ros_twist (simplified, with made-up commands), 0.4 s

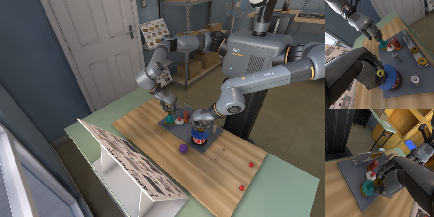R 571 -171 108, 0 1 -100, -47 88 1, 20, tips 17 28 123, 25 65 125, 6 64 124, -13 40 66. L 570 24 111, 0 1 -100, -27 96 1, 19, tips 17 -29 123, 25 -65 124, 6 -64 124, -13 -41 57. Base. Camera 1032 288 662, -52 -57 -64, -70 71 -6

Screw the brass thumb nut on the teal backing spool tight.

right_twist: {linear: {x: -0.001, y: -0.003, z: -0.001}, angular: {x: -0.02, y: -0.01, z: -1.24}}
right_gripper: {position: 0.003}
right_thumb: {thumb_x: 0.003, thumb_y: 0.018, thumb_z: -0.008}
right_index: {index_x: -0.001, index_y: -0.008, index_z: -0.003}
right_middle: {middle_x: 0.000, middle_y: -0.009, middle_z: -0.004}
right_ring: {ring_x: 0.000, ring_y: 0.000, ring_z: -0.007}
left_twist: {linear: {x: 0.001, y: -0.001, z: -0.002}, angular: {x: 0.00, y: 0.00, z: -1.30}}
left_gripper: {position: 0.004}
left_thumb: {thumb_x: 0.000, thumb_y: -0.004, thumb_z: 0.000}
left_index: {index_x: 0.000, index_y: 0.000, index_z: 0.000}
left_middle: {middle_x: 0.000, middle_y: 0.000, middle_z: 0.000}
left_ring: {ring_x: 0.000, ring_y: -0.002, ring_z: -0.002}
cmd_vel: {linear: {x: 0.000, y: 0.000}, angular: {z: 0.000}}
